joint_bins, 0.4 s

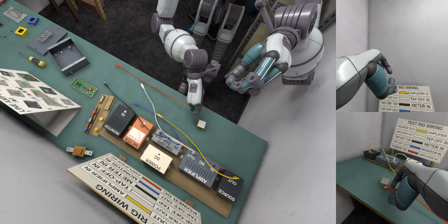R joints 23 15 -35 120 0 -71 49, 574 55 867, 14 36 -92, 99 -3 13, 0, tips 24 44 133, 27 70 136, 9 56 79. L joints 50 29 -23 134 10 -64 62, 688 70 1310, 68 -51 -52, -69 -21 -70, 5, tips 24 -40 133, 27 -77 135, 8 -54 93. Torso joints 529. Base. Camera 908 -16 1650, -32 -9 -94, -33 94 3

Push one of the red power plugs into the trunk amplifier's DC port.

163 129 108 126 129 103 96 0 128 129 128 128 128 128 128 128 128 128 128 128 128 128 128 128 11 128 128 128 128 128 128 128 128 128 128 128 128 128
